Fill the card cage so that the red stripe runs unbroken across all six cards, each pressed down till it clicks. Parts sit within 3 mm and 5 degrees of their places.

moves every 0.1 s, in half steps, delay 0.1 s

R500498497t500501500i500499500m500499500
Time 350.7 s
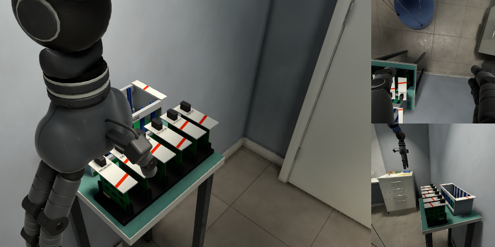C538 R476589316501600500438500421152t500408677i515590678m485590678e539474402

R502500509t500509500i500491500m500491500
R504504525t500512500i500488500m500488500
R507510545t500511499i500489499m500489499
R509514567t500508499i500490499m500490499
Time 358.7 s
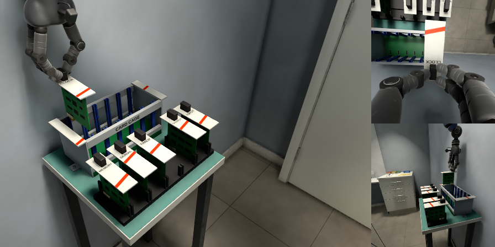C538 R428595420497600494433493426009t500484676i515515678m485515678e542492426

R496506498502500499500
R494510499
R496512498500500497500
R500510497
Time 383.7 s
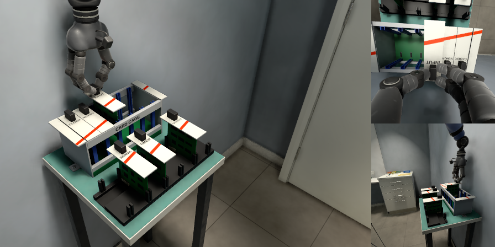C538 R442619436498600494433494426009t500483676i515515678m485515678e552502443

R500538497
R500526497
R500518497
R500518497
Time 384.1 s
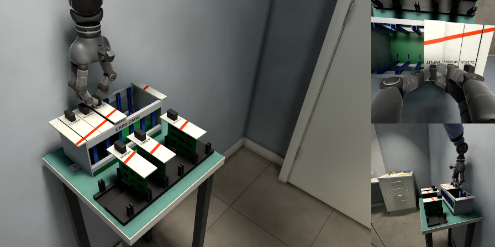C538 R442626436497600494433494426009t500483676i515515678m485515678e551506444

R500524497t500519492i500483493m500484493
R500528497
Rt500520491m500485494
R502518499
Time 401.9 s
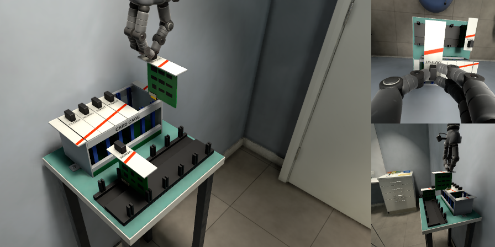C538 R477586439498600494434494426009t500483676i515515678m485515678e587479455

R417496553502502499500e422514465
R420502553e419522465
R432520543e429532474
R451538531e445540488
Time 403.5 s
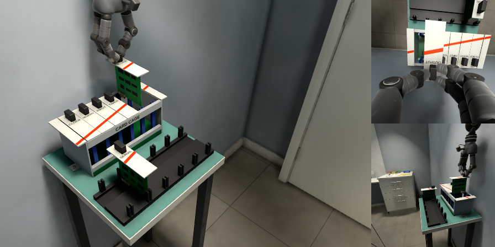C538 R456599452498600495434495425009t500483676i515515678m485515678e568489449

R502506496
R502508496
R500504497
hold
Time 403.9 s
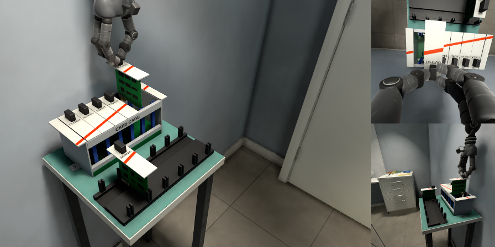C538 R456601452498600495434495425009t500483676i515515678m485515678e567491450

R500496497
hold
R500498497
R500508497
R500520497
R500538497
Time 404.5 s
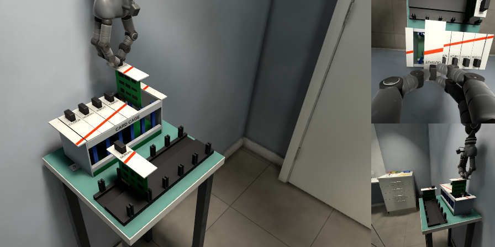C538 R456603452498600495434495425009t500483676i515515678m485515678e567492450

R500550497e487534510
R502558496e489536511
R502556496e489538511
R502556496e489540511
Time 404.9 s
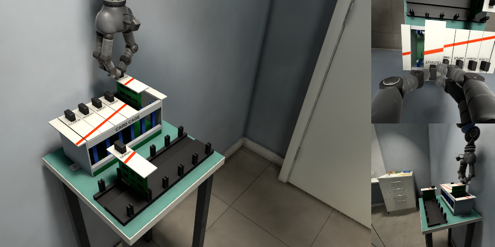C538 R456615452498600495434495425009t500483676i515515678m485515678e565499453

R500548497e489536509
R500536497e489530506
R500524497e490522503
R500518497e492518503
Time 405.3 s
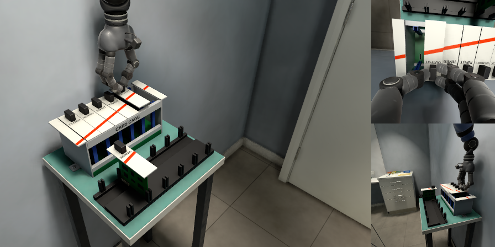C538 R456625452498600495434495425009t500483676i515515678m485515678e564504454

R500518497e492520503
R500524497e490524503
R500526497e491522502
R500520497
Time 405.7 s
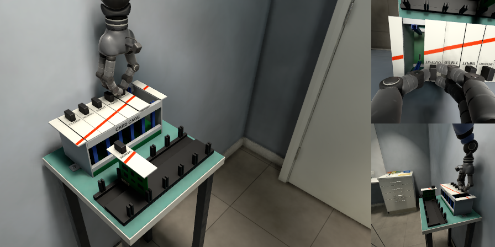C538 R456627452497600495434494425008t500484675i515515677m485515677e564505455

hold
hold
R502506499
R502496499
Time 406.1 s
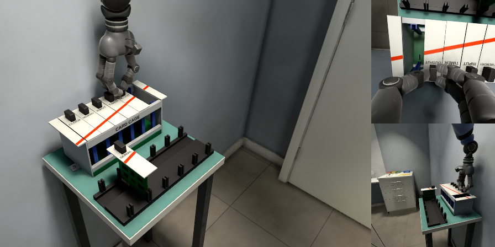C538 R456627452497600495434494425009t500483675i515515677m485515678e564505455

R502494499
hold
hold
Rt500510496i500492497m500492497
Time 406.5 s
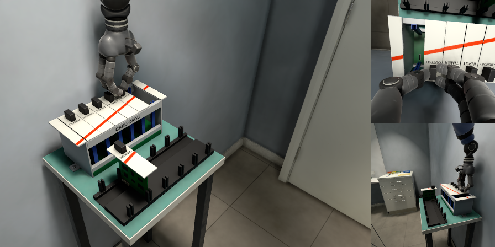C538 R456627452498600495434495425009t500483676i515515677m485515678e564505455

R502498499t500500499i500499500m500499500
Rt500499500i500501500m500501500
Rt500497500i500502500m500502500
Ri500502500m500502500
hold
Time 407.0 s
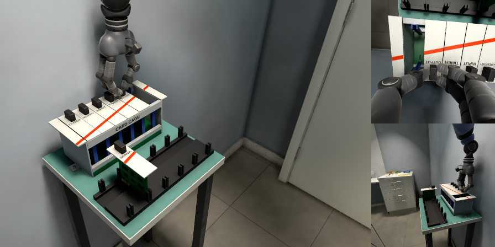C538 R456627452498600495434494425014t500481676i515518678m485517678e564505455

R502494496t500498500i500503500m500503500
R502480496t500499500i500503499m500503499
R501464492t500499500m500503500
R503448475t500498500i500502500
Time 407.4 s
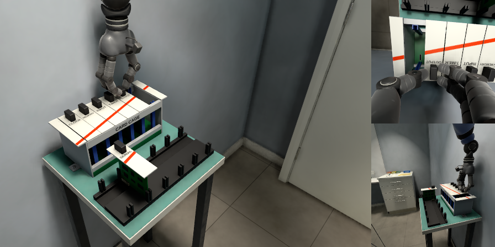C538 R457625452498600495434495425019t500479676i515520677m485520678e565503455

R506444452e504472489
R510462426t500498501m500501500e501476489
R515486402m500501500e497486490
R516498394502500499500
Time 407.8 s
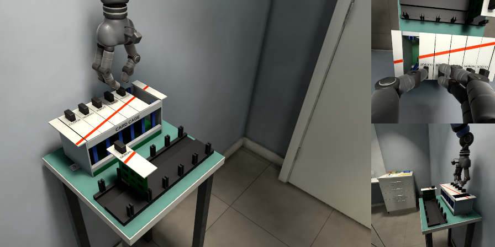C538 R458616441497600495434495425022t500477676i515522677m485522678e566497453

R516498394
R514498395502500499500
R516498394
R516498394500500500500e478496482
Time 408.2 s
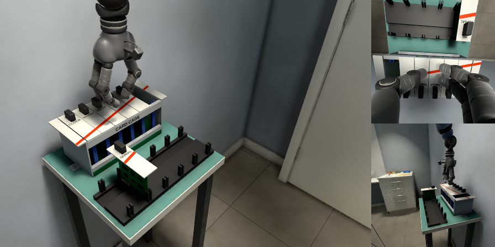C538 R462616418498600497434496425023t500476677i515522678m485522678e564496450

R514498395500500500500e476494479
R513502400e471500477
R514508410500500500500
R509518440
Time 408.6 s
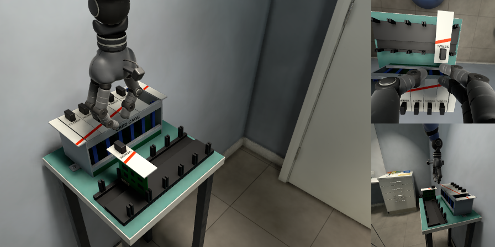C538 R465617397498600498434497425023t500476677i515522678m485522678e559494445

R504524469
R503516488499500498500
R502504496
hold
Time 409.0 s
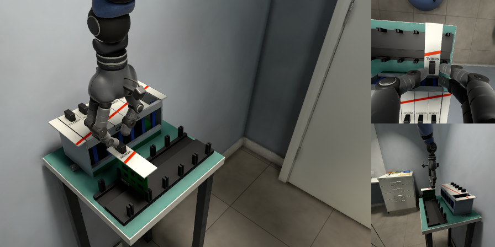C538 R466621391498600498434497425023t500476677i515522678m485522678e557496444

hold
R500510497
R500522497502500499500
R502528499
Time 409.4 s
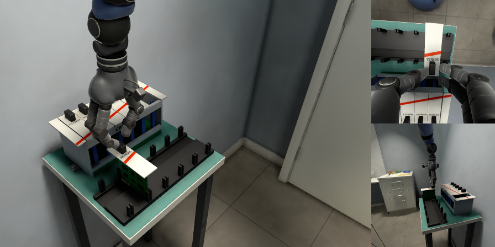C538 R466623391499600498434498425023t500476677i515522678m485522678e556498444

R500524497
R502514496
hold
hold
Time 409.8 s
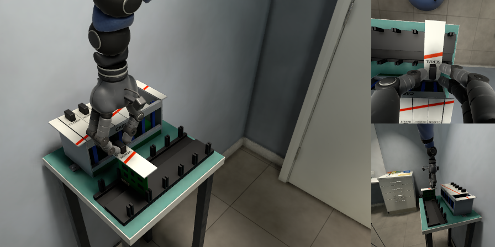C538 R466627391499600498434498425023t500476677i515522678m485522678e555500445

hold
R499500498t500505500i500497501m500496500
R499502498i500496501m500495500
R500502497t500505500i500496500m500495500
Rt500505500i500494500m500495500
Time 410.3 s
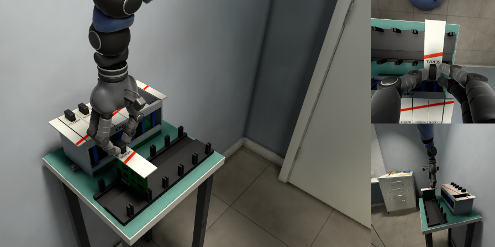C538 R466628391499600498434498425016t500480677i515519678m485519678e554501445

Rt500505500i500494500m500495500
Rt500501500i500499500m500499500
Rt500508496i500495497m500494497
Rt500516493i500489495m500488495
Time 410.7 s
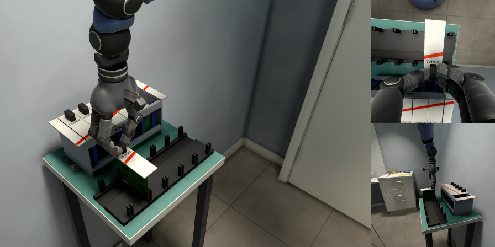C538 R466628391499600498434498425011t500482677i515517678m485516678e554501445

R500496497t500522489i500484493m500484493
R500484497
R500466497i500484493m500483493e508482497
R502444496t500520491e512468493
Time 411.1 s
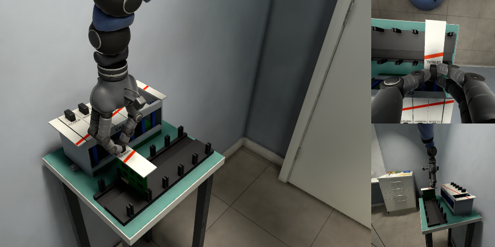C538 R466625391498600498434498425009t500484676i515516678m485516678e555499445

R502426496e517460492
R502408496e521452488
R500394500e524446486
R500390513e530446489
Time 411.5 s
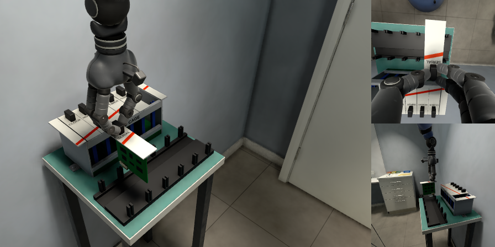C538 R466607391498600498434497425009t500484676i515516678m485516678e560488442

R499394528499500498500e533452494
R500414556e537464502
R500438581499500498500e536478510
R497464596497500500500e530494519
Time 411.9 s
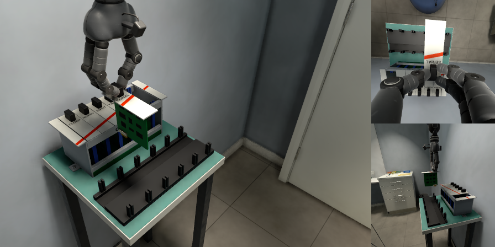C538 R466588403498600497434497425009t500484676i515516678m485516678e569479443

R496482605e524504521
R497494609e519510521
R497496606500500500500e515510519
R497496606e511512517
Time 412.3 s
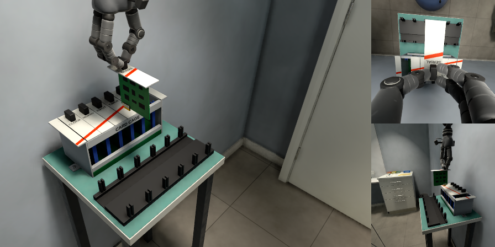C538 R465586427498600495434495425009t500484676i515516678m485516678e574480447

R499496605500500500500e506514513
R498498608e503514510
R498500604500500500500e496516508
R498516588e490524510
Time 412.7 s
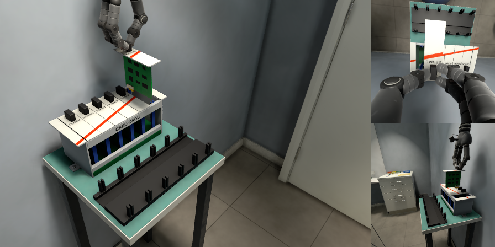C538 R464587450498600494434494425009t500484676i515516678m485516678e576482450

R498532568e489530511
R498538540e489530511
R500532513e490526510
R500518497e494516505
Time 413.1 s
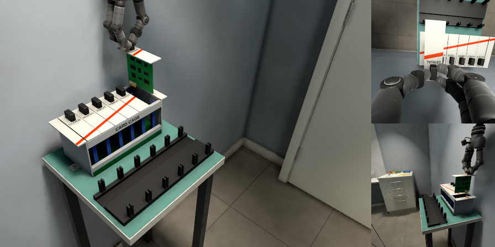C538 R464595461499600494434494425009t500484676i515516678m485516678e575487453

hold
hold
hold
R499502498500502500500
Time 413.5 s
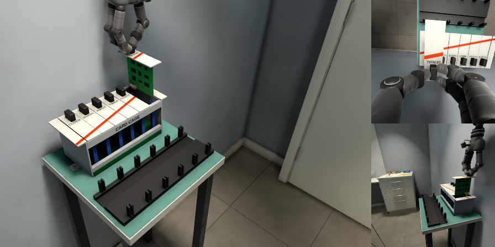C538 R464595461498600494434495425009t500484676i515516678m485516678e575487453

R499508498500502503500
R499510498
R500508497
R501508494
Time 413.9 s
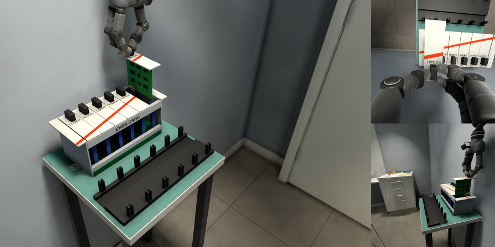C538 R464598461497600494434494426009t500484676i515516678m485516678e575489454

R501508494
R500510497
R502508499
R502504499
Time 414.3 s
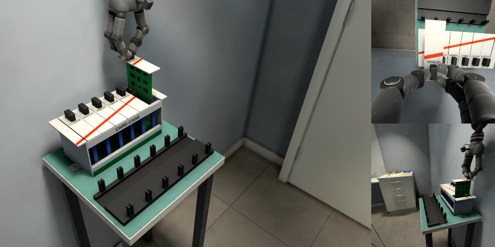C538 R464601461497600494433494426009t500484676i515516678m485516678e575491455

hold
hold
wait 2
R500508497
R500522497
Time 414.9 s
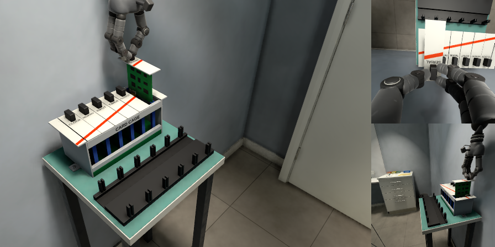C538 R464601461497600494433494426009t500484676i515516678m485516678e575491455

R500538497
R500550497
R500558497e483534508
R500558497
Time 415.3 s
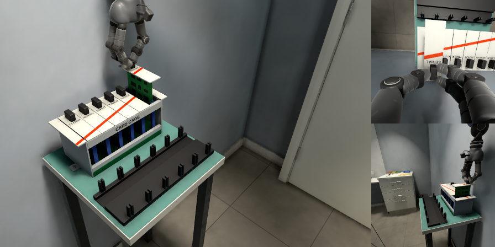C538 R464611461497600494434494426009t500484676i515516678m485516678e574497458

R501556494
R502550496
R500536497
R500526497
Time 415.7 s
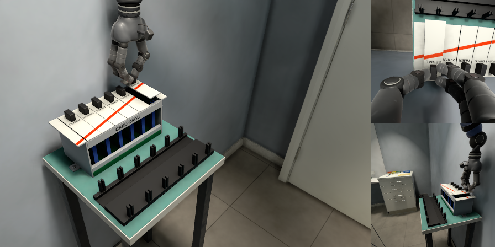C538 R464623461497600494433494426009t500484676i515516678m485516678e572503460

R502518496
R502518496
R500522497
R500526497
